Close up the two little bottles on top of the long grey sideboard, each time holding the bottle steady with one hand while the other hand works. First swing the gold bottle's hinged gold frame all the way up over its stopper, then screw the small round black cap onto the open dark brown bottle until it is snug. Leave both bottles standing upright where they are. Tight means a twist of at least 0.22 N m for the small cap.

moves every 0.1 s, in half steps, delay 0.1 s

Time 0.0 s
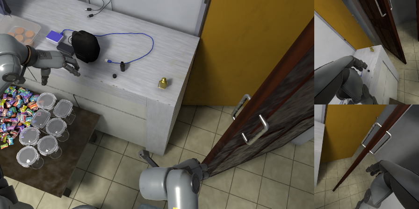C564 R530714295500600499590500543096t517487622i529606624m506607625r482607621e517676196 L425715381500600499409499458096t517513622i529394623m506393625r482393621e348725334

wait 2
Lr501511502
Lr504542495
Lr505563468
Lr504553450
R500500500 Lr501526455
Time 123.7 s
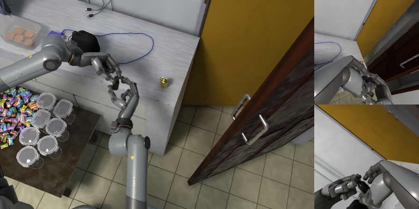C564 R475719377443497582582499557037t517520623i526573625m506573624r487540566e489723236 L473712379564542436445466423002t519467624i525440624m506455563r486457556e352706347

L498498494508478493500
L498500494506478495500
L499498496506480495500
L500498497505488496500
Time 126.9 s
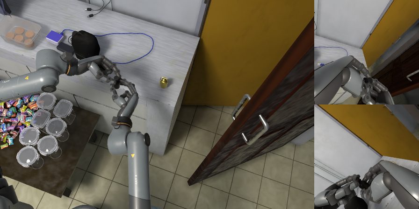C564 R475719376443503582582511557018t517531623i525565625m506566624r487540562e493717236 L473712379578541453460474412002t517466623i525440624m506455563r486457556e345705341

hold
Rt501505499i500496499m500498500r500500499
Rt500500499i500499500m500500499r500500502
Rt500499500i500501500m500501500r500500502
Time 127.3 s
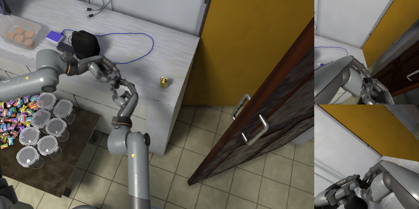C564 R475719376443503582582511557018t517531623i525565625m506567624r487540560e493717236 L473712379578541453460474412002t517466623i525440624m506455563r486457556e345705341

Rt500499500i500502500m500502500
Rt500498500i500502500m500502500
Rt500498500i500503500m500503500
Rt500498500i500502500m500502500
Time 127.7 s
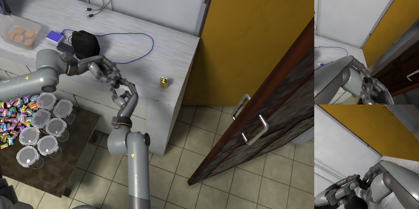C564 R475719376443503582582511557023t517529623i525567625m506569624r487540562e493717236 L473712379578541453460474412002t517466623i525440624m506455563r486457556e345705341

hold
R501500502t500498500m500499500r500500502
R501502504t500497500m500498500r500500503
Rr500500504
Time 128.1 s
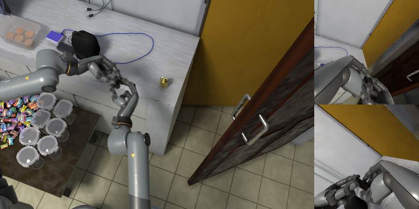C564 R475719377443503582582511557026t516527623i526569625m506570624r487540563e493717236 L473712379578541453460474412002t517466623i525440624m506455563r486457556e345705341

hold
Rt500502501i500496500m500498501r500500502
Rt500504501i499494500m500496501
Ri499494499m500495500
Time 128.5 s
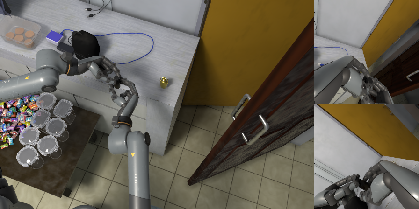C564 R475719377443503582582511557024t516526624i525566625m506567625r487540566e493717237 L473711378578541453460474412002t517466623i525440624m506455563r486457556e345705341

Rt500506500i499493500m500494500
Rt500502499i500498499m500499499
Rt501506498i500497499m500498499
Rt501511497i500495498m500496498r500500497
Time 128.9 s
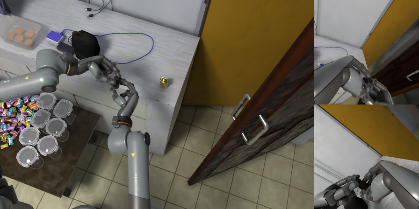C564 R475719377443503582582511557020t516528624i525563625m506565625r487540566e493717237 L473712378578541453460474412002t517466623i525440624m506455563r486457556e345705341

Rt501514496i499493498m500494497
Rt501513497m500494498r500500497
Rt502512497r500500497
Rr500500497
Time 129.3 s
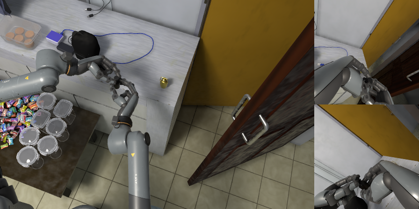C564 R475719377443503582582511557018t516530623i525563625m506565625r487540563e493717237 L473712379578541453460474412002t517466623i525440624m506455563r486457556e345705341

Rr500500497
hold
Rt502515496i499492498m500493498r500501497
Rt503525491i499487496m500488495
Rt504531487i499484494m500485493
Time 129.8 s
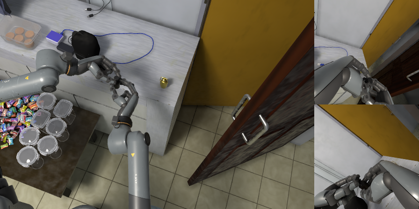C564 R475719377443503582582511557017t516530624i525563625m506564625r487541559e493717237 L473712379578541453460474412002t517466623i525440624m506455563r486457556e345705341

Rt504531487i499484494r500501499
Rt505531487i499483494m500484493r500501499
hold
Rr500501499
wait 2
Rt507543477i498476490m500478489
Rt508547473i498474488m500476487
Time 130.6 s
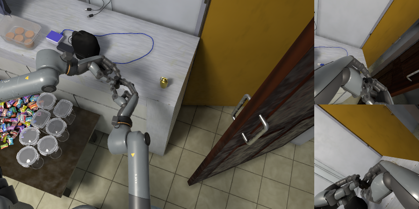C564 R475719377443503582582511557016t516531623i525563625m506564624r486543557e493717237 L473712379578541453460474412002t517466623i525440624m506455563r486457556e345705341

Rt509548472i498472488m500475487
R500500500i498472487
hold
Rt510548471
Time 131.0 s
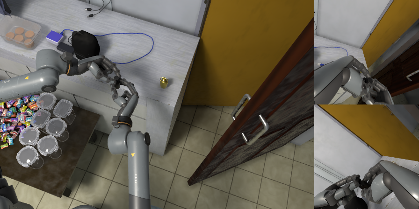C564 R475719377443503582582511557015t515531623i525562625m506564624r486543557e493717237 L473712379578541453460474412002t517466623i525440624m506455563r486457556e345705341

hold
hold
L500500500493500504500t506476490i498523489m500500501
L500500500488500508500t506474489i498525488
L500500500492500507500
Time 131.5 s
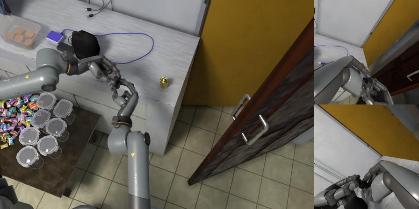C564 R475719377443503582582511557015t515531623i525562625m506564624r486543557e493717237 L473712379577541451461469413001t516466623i525440624m506455563r486457556e345704342

hold
hold
L499500498494500502500t508470486i498529485
L499500498490500506500t508464481i497535480
